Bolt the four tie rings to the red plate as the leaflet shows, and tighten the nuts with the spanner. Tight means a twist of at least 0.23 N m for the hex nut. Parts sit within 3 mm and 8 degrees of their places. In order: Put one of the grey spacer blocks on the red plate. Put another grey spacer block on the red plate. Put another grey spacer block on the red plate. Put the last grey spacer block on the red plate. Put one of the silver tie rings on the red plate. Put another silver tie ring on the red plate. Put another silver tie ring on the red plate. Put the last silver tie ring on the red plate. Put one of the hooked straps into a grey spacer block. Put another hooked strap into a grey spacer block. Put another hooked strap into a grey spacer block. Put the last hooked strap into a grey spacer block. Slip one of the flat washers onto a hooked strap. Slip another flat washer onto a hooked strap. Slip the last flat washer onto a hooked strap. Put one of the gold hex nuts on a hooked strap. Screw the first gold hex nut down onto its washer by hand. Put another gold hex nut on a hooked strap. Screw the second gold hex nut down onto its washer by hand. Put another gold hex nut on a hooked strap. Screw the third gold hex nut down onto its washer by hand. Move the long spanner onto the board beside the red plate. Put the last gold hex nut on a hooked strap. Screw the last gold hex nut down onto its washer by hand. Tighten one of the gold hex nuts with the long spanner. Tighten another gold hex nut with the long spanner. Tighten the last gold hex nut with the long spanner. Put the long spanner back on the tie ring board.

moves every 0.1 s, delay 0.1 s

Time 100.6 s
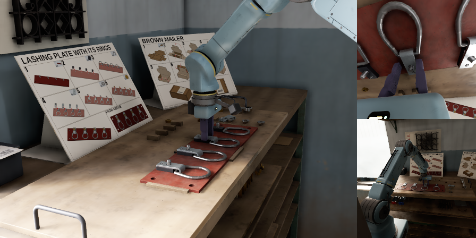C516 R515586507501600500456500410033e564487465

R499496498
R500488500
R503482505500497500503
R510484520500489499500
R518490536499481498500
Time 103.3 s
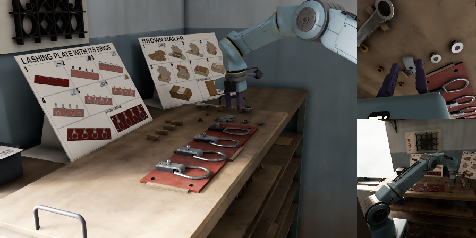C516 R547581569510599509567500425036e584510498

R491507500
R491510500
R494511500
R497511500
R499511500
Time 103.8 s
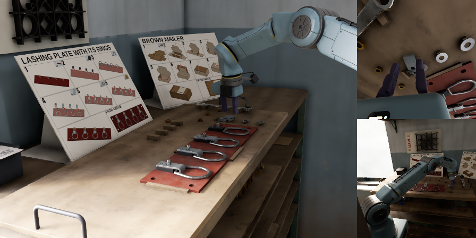C516 R544586569510599509566500425036e581515498

R500508500
R500505500
R499502501
R498501502
R498500502
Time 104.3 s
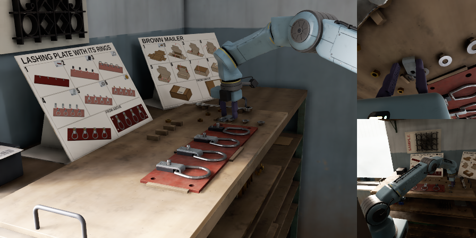C516 R543588570510599509566500425036e581517499

hold
hold
R500500500500501499464
hold
R500501500500500500500
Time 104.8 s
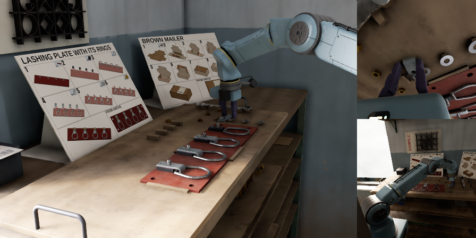C516 R543588570511599509566500425025e580518499

hold
hold
hold
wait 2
R503500503
R506500507
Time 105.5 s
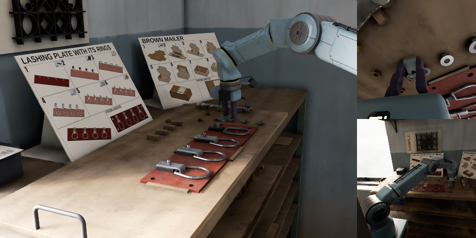C516 R543588570511599509566500425024e581518499

R509500509
R509499508
R509499509
R509499509
R510499509
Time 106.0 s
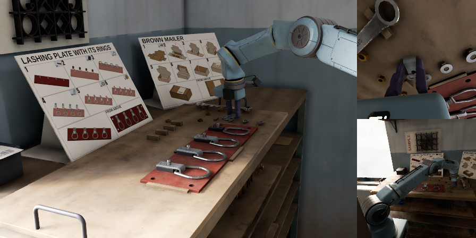C516 R548588575511599509566500425024e583521501

R510498507
R509495504
R509492500
R508491497
R506493496
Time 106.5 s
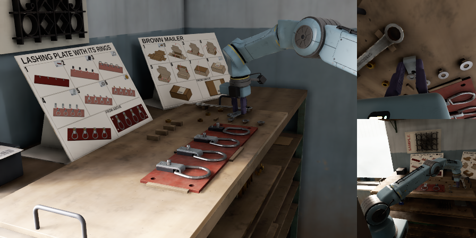C516 R553586577511599509566500425024e586518502

R502496497
R500498499
hold
hold
hold
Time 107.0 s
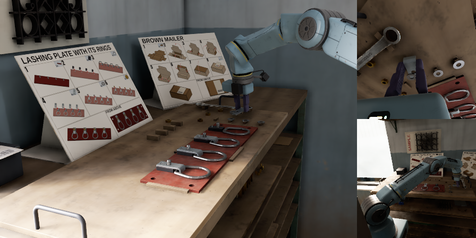C516 R554584576511599509566500425024e587516501

R495497496500499500500
R488494490501497499500
R480495482502495498500
R475499477502493498500
R472499475502493498500
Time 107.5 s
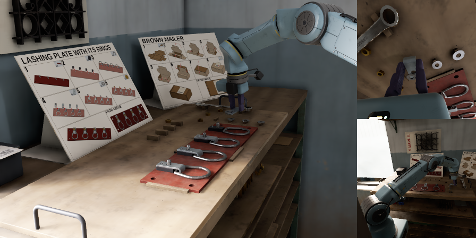C516 R546583569512599512571500430024e582510497

R472499474502493498500
R472499475502493498500
R472499475502493499500
R472499475502493499500
R473500474502493498500
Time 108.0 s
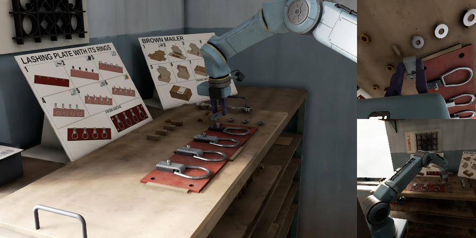C516 R531582555513598518580500440024e574505489

R475503477502493498500
R479505481502494499500
R487508488502497500500
R494509494503499499500
R498503498508500495500
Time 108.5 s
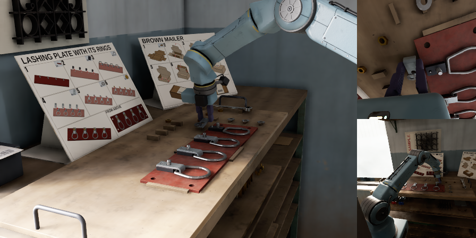C516 R521586547514596523584500446024e567504483

R498496498515500491500
R497491496520499488500
R497491495521499487500
R496491495522500487500e473503469
R496491495521500488500
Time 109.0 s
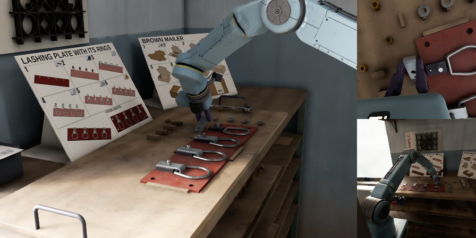C516 R520582545533579552585500447024e554503469

R497493495516500490500
R498495496511500494500
R500498499505500497500
hold
R503500505
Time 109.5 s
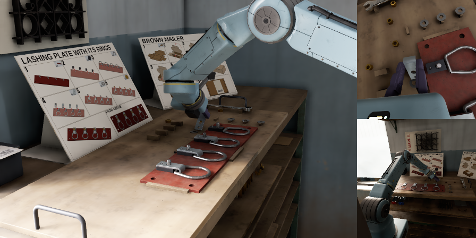C516 R519580544541565564585500447024e548505462

R506500510
R508500513
R507500512
R506497511497500502500
R506495510494500503500
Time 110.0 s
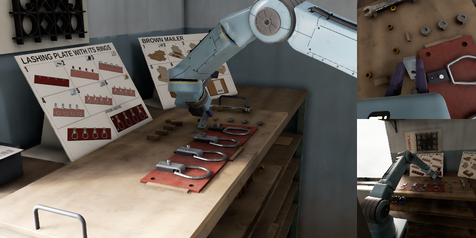C516 R523580550540566563585500447024e551506466

R506494508494500504500
R504496505496500503500
R501497503498500502500
hold
R500500500
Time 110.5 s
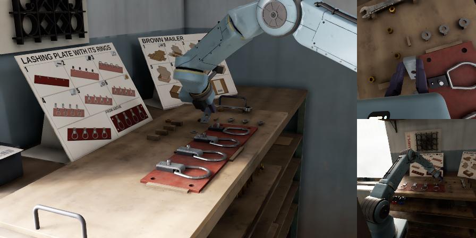C516 R524578552537572559585500447024e555503470

hold
hold
R502492499498504501500
R505486498496510503500
R510490497492520507500
R514500494488530510500
